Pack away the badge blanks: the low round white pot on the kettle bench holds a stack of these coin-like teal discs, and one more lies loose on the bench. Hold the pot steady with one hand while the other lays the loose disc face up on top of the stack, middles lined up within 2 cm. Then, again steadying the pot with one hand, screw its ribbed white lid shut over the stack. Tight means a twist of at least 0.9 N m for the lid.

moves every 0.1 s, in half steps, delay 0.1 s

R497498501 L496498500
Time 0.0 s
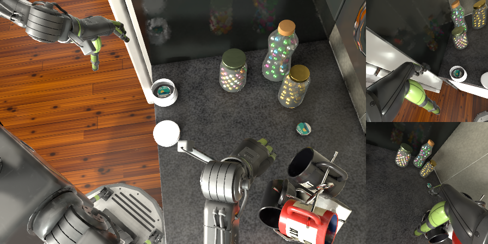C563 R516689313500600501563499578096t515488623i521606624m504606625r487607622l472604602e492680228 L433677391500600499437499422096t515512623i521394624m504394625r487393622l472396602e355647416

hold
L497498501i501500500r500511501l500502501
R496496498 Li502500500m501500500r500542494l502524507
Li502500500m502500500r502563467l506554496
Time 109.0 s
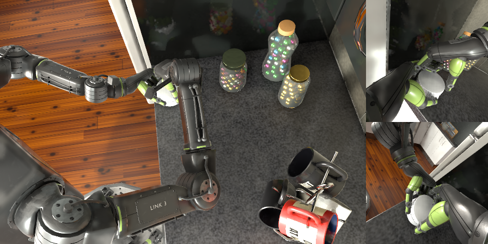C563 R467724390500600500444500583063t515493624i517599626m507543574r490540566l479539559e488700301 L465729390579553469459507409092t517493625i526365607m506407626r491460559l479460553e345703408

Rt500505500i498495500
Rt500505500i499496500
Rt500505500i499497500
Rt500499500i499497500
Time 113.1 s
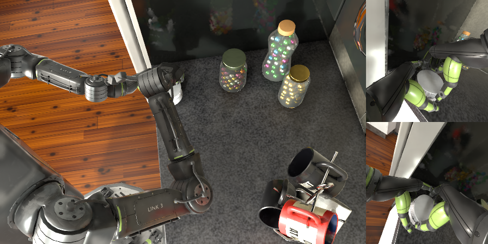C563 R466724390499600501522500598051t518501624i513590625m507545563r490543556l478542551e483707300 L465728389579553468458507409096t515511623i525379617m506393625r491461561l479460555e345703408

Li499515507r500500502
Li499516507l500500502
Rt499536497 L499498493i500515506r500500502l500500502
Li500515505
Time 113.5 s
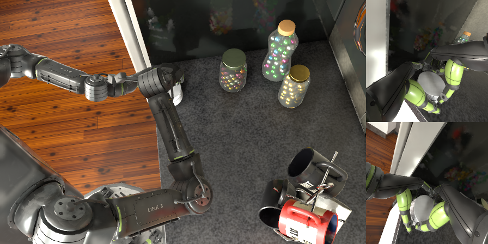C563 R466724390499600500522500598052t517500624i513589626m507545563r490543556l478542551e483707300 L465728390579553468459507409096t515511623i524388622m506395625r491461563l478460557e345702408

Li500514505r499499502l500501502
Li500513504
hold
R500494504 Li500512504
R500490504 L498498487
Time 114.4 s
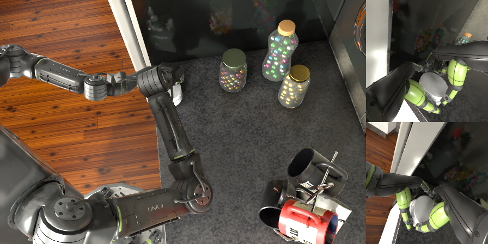C563 R466722390499600500522501598053t514498624i515587626m507545563r490543556l478542551e484706301 L464728391580551468459507409096t515511623i524397625m506395625r490460566l478461559e343703408

R500456504503476499500 L488490493487500482500
R501452503504462500500t504538497 L490486493483498473500i499505501
R500458500502448501500 L496478495481498464500i500501500
R499466497500438500500 L497476501481496464500i500492498l501500500e475564437
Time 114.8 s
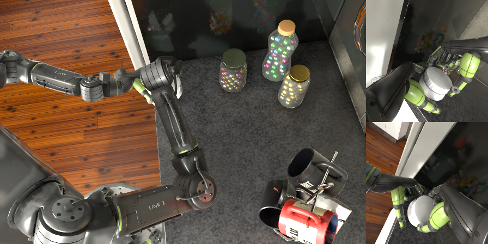C563 R466715390500600500505500600052t511500624i516588626m507545563r490543556l478542551e486702302 L463725391586538466461505408096t515511623i524406628m506395625r490460566l478461559e339708404

R500472496500434500500 L500478500482496470500i500490497e483566430
R500480496500432500500t505536497i502468496 L503482499487496477500i500489497e496552441
R500486496502430501500 L507484499491498484500e504534459
R499490497502430501500 L511486497i500497499e511518476
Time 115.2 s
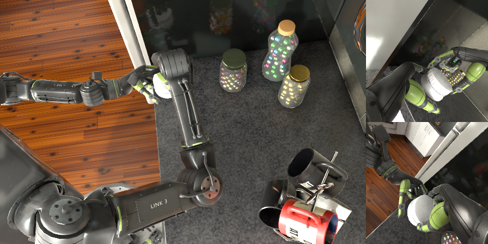C563 R466709390500600500453500588052t513501624i516589626m507545563r490543556l478542551e490695304 L463720391593513465464501407096t515511623i524398625m506395625r490460566l479461559e335721390

R502496496500430500500 L509488496e514510487
R499498497500436500500 L509488496e513506493
R499498497500448500500 L507490495
R499496497500462500500 L505492496
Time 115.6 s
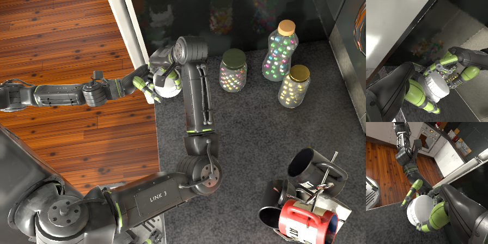C563 R467709389500600500420499560052t514500624i516589626m507545563r490543556l478542551e489691310 L466718391593510464464500407096t515511623i524398626m506395625r490460566l479461559e337723388

R499496497500476500500 L502496496
hold
hold
R499498497t505536497i501468496
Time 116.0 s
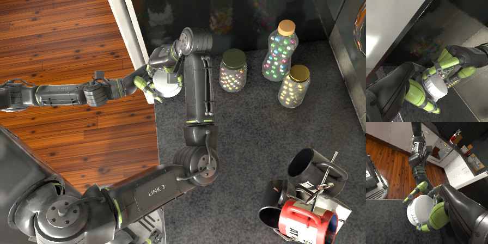C563 R467709389499600500410499543052t514500624i516589626m507545563r490543556l478542551e488689313 L467717390593510465464500407096t515511623i524398626m506395625r490460566l479461559e338723388

hold
hold
R499498497
hold
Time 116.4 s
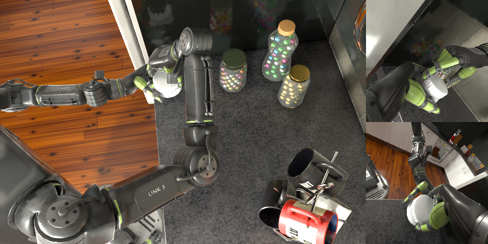C563 R467709389499600500410499543052t516500624i515589626m507545563r490543556l478542551e488689313 L467717390593510465464500407096t515511623i524398626m506395625r490460566l479461559e338723388

R499498497
Rt501536497
hold
Lt500491501i500503500m500505500
Li500503500
Lt500492501i500501500m500505500
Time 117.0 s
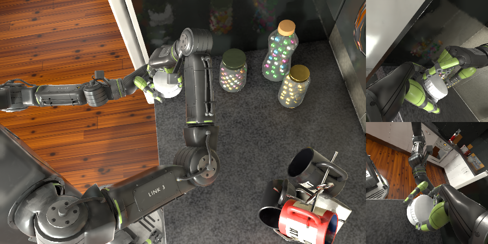C563 R467709389499600500410499543052t516501624i515589626m507545563r490543556l478542551e488689313 L467717390593510465464500407092t515506624i523401627m506398625r490460566l479461559e338723388

Lt499495500m500505500
Lt500499500m500505500
Lm500505500
Li501492498m500505500
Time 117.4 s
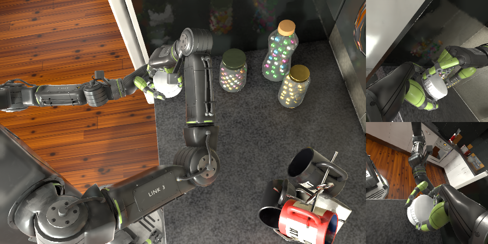C563 R467709389499600500410499543052t516501624i515590626m507545563r490543556l478542551e488689313 L467717390593510465464500407083t515502624i523404627m506403625r490460566l479461559e338723388

Lm500505500
Rt501536497 L499496497m500505500
Lt500492501i500501500m500503500
Lt500478501i499508502m500508499r500499498l500500498
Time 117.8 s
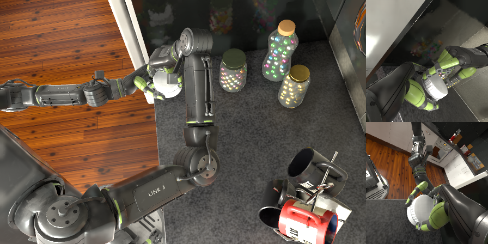C563 R467709389499600500410499543052t516501624i515590626m507545563r490543556l478542551e488689313 L467717390593510465464500407086t516503624i524397625m506408625r490460566l479461559e338723388

Lt501467499i499514503m500514499r500500497
R499498497500498500500 Lt501467498i499513503m500517498l501500497
Lt501468497i499510501m500520497r500500497
Li500509501r500500497l501499497
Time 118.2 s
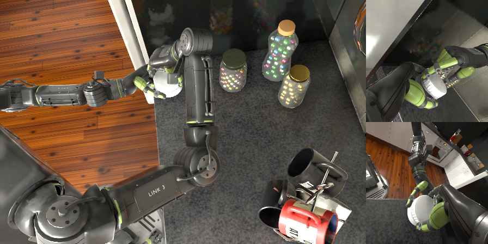C563 R467709389499600500410499543051t514501624i514590626m507545563r490543556l478542551e488689313 L467717390593510465464500407076t515497625i523405627m507407625r490460563l479461557e338723388

Lm499519498
Li501506501m498519498r500500497l500500498
Ll500500498
hold
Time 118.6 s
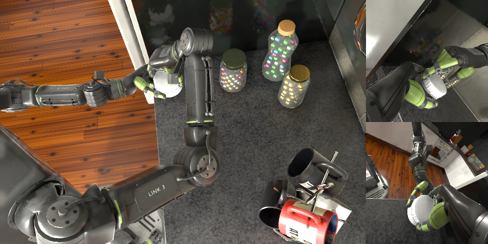C563 R467709389499600500410499543051t514501624i514590626m507545563r490543556l478542551e488689313 L467717390593510465464500407075t515497625i523408628m507407625r490460560l479460554e338723388

Lr500499498l500499498
hold
hold
Lr500499499l500499499
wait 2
R496496498501512498500 Lr500499499
R496496498501524498500
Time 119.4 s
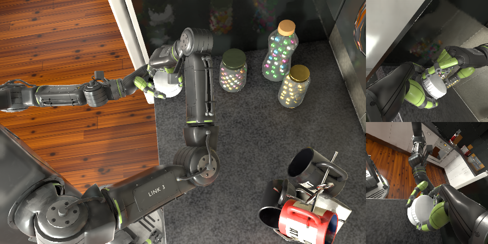C563 R467709389500600500410499544051t514501624i514590626m507545563r490543556l478542551e489690312 L467717390593510465464500407075t515497625i523407628m507407625r490459557l478459551e338723388

R497496496500526500500
R499496497500524500500
R498498499500522500500t509535497i501467496
R498498499500522500500
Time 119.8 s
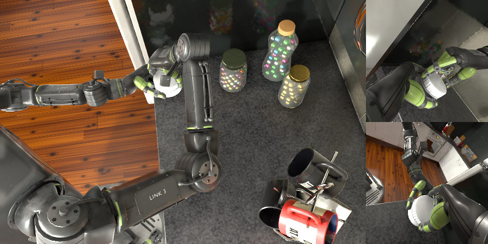C563 R467709389500600500418500557051t508502624i517590626m507545563r490543556l478542551e489691310 L467717390593510464464500407075t515497625i523407628m507407625r490458556l478459551e338723388

R498496499500522500500t514534498
R498496499500522500500t516534498
R499496497501518498500t519534498
R499496497501514498500t520535497 Lt504470497i502507501m497521497r499499500
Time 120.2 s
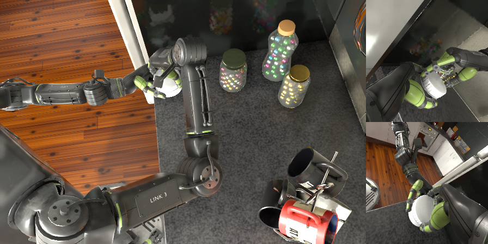C563 R467709389499600500427500568050t505502623i519590626m507545563r490543556l478542551e490693307 L467717390592510463462500407075t514496625i522407628m508407625r490458556l478459551e338722389

R498496499500512500500
R500496500500512500500t522535497i498467495
R498496499500512500500
R498496499500512500500t524536497i497467496
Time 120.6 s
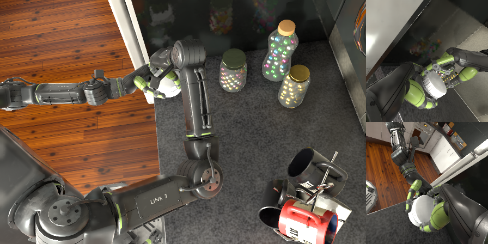C563 R467709389500600500430500572050t506502623i519589626m507545563r490543556l478542551e490693307 L467717390592510462462500408075t515497624i523407628m507407626r490457556l478459551e338722389

R498496499500512500500
R499496497501512498500t524536496
R499496497501512498500
R499496497500512500500
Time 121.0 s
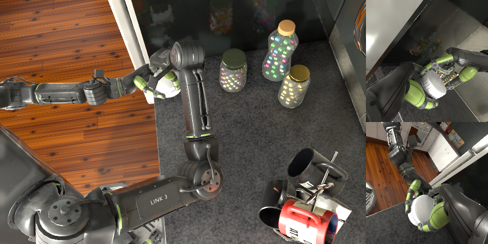C563 R467709389500600500433500574051t510502624i518590626m507545563r490543556l478542551e490694306 L467717390592510462461500408075t516497624i523408628m507408626r490457556l478459551e338722389

R498498499500500500500 L498498499500500500500
Rt522536496i497467496
R498496499
hold
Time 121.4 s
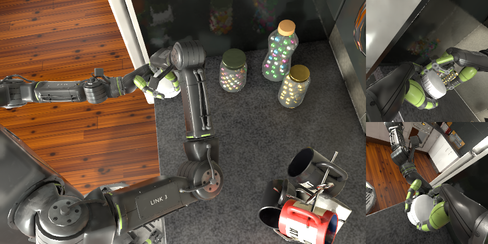C563 R467709389500600500431499573051t514502624i517590626m507545563r490543556l478542551e490693306 L466717390591510459459500409075t516498624i523408628m507408626r490457556l478459551e338721391

hold
Lt502476499i501504500m498514498
Lt501492501i500501501m499505500
Lt500501500i500499500m500499500
Rt513536496i501468497 Lt499503500i500497500m500497500
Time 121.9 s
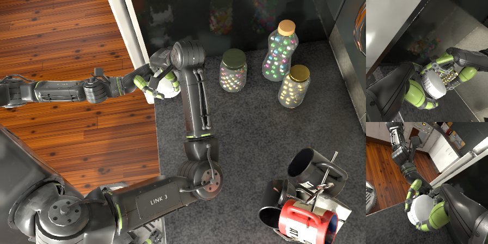C563 R467709389500600501431499573051t519501625i514590626m507545563r490543556l478542551e490693306 L466716389591510459459500409076t516499624i523407627m507408626r490457556l478459551e338721391

Rt499534497 Lt499503500i500497500m500494500
Rt492532497 Lt499510499i500493498m500489499r500501502l500500503
Rt490532497i504468496 Lt499509499i500493498r500502506l500501503
Lt499508498r500501504l501502506
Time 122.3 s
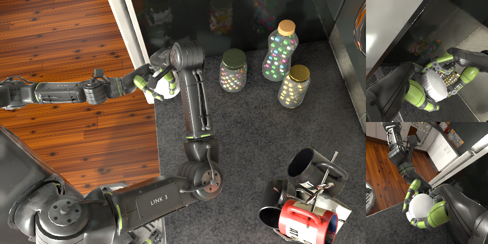C563 R467709389500600501433500575049t529503624i512590625m507545563r490543556l478542551e490693306 L466717390592510461461500408092t516509624i523404627m507399626r490458558l478459553e338722390

Rt492532497i504467497 Lt500501500
Lt500499501i500496499r500500502l500500503
Rt494532497i505467497 Lt500498501l500500502
Lr500500502
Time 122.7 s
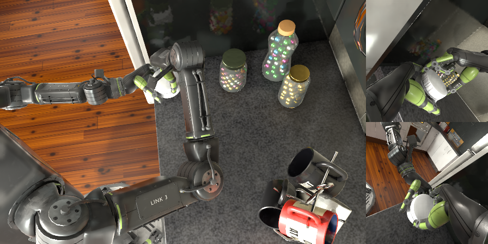C563 R467709389500600500434500575050t523503625i512591625m507545563r490543556l478542551e490694306 L467717390592510462461500408096t515512623i523399626m507396625r490459561l478460557e338722389

Rt495532497 Lr500500502
Lr500500502l501500501
Rt496532497i505466497 Li500499500
Lr500500501
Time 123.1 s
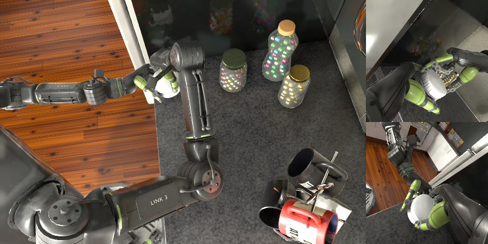C563 R467709389500600500434500575050t518503625i513591625m507545563r490543556l478542551e490694306 L467717390592510462461500408096t515511623i523396625m507396625r490459564l479461559e338722389

Lr500501501
L491498500
L480498503r500501501
L460498506
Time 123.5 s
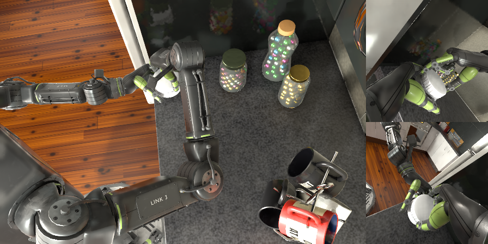C563 R467709389500600500434500575050t515503625i516592626m507545563r490543556l478542551e490694306 L466717390592510462461500408096t515511623i523397625m507396625r490460565l479461559e337722389

L442496510
R496498498500502500500 L424486514503498504500
R498500499500508500500 L414478513504496509500e419452531
R498502499500518500500 L419470511506494514500e428440541
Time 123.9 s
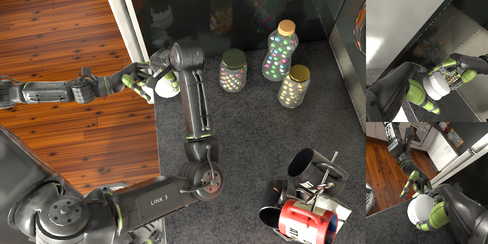C563 R467709389500600500434500575050t515503625i516592626m507545563r490543556l478542551e490694306 L455716392592511462462500407096t515511623i523397625m507396625r490460566l479461559e326719390

R498502499501528498500 L434466508507494517500e445440539
R500506500501538498500 L455470503506494514500e467450532
R500508500500548500500 L472478501505496512500e482464525
R500510500502554501500 L487488500
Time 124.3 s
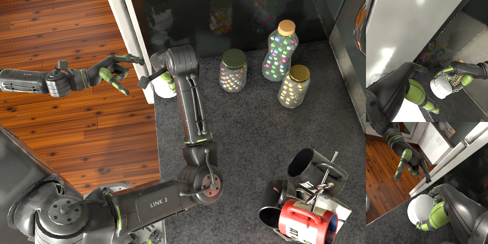C563 R467711389500600500454500589050t515503625i516592626m507545563r490543556l478542551e490696302 L439710394592524468467500406096t515511623i523397625m507396625r490460566l479461559e313706399

R500508500500554500500
R497508501500554500500
R497508501501556498500
R497508501501556498500
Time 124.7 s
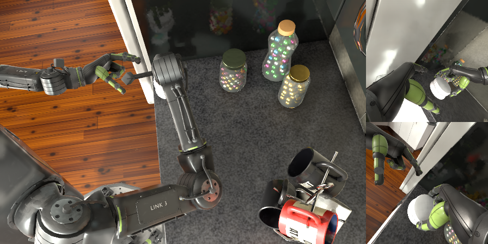C563 R467713390500600500488500599050t515503625i516592626m507545563r490543556l478542551e489699301 L438709395591526468467500406096t515511623i523397625m507396625r490460566l479461559e312705399

R497510501500554500500
R499514502500548500500
R499516502500542500500
R498520499500532500500
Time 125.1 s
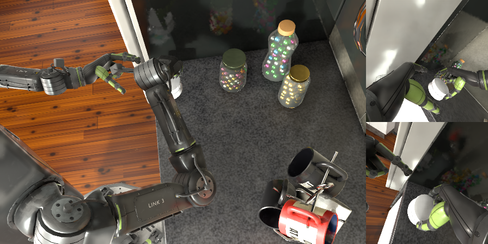C563 R466716391500600500527500596050t515503625i516592626m507545563r490543556l478542551e485703304 L438709395591526468467500406096t515511623i523397625m507396625r490460566l479461559e312705399

R499522497500522500500
R499520497t502532497i501465496
R499514497
R499506497
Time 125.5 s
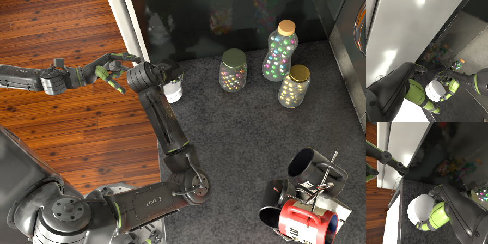C563 R466721391500600500543500590051t515503625i515591625m507545563r490543556l478542551e482706304 L438709395591526468467500406096t515511623i523397625m507396625r490460566l479461559e312705399

hold
hold
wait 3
L502496496
hold
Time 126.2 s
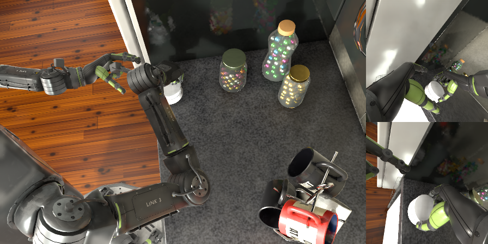C563 R466722391500600500543500590051t515503625i514591625m507545563r490543556l478542551e482706304 L438709395591526468467500406096t515511623i523397625m507396625r490460566l479461559e312705399

hold
hold
R501500498
R501504498
R499506497t500533497
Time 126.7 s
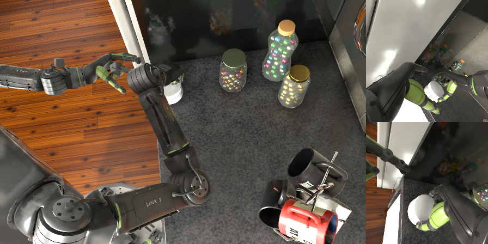C563 R466722391500600500543500590051t515502625i514591625m507545563r490543556l478542551e482706304 L439709394591526468467500406096t515511623i523397625m507396625r490460566l479461559e313705400

R499508497
R499508497500498500500
R502508496
R501506498
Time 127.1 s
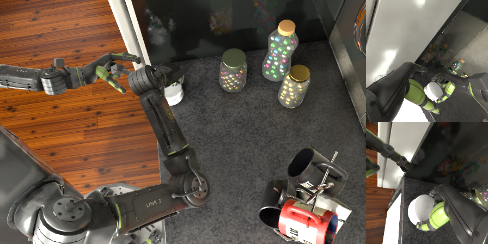C563 R466724391500600500542500591051t514503625i514591625m507545563r490543556l478542551e482707303 L439709394591526468467500406096t515511623i523397625m507396625r490460566l479461559e313705400

R499508497502498501500
R499498497500500500500i504464496
hold
hold
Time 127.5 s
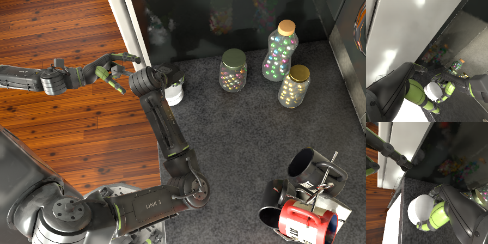C563 R467724391500600500542500591051t514502625i516591626m507545563r490543556l478542551e482707303 L439709394591526468467500406096t515511623i523397625m507396625r490460566l479461559e313705400

R499498497
hold
Ri502465496
Rt501517500i501482500
Rt501500500i500499500
Rt500498500i500502500
Rt500496500i500504500
Rt500491499i500510499m500499503r500499502l500499501
